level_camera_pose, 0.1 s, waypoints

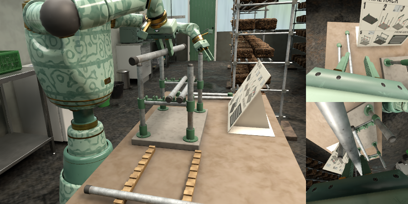R 46 101 909, 25 85 47, -89 0 46, 21. L 333 218 1490, 50 81 -30, -52 0 -85, 44. Base. Camera 483, -1 30 95, 100 4 0
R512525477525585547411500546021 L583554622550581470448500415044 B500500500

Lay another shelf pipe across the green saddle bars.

R511527491519585550407500536000 L583555623550581470448500415044 B500499500
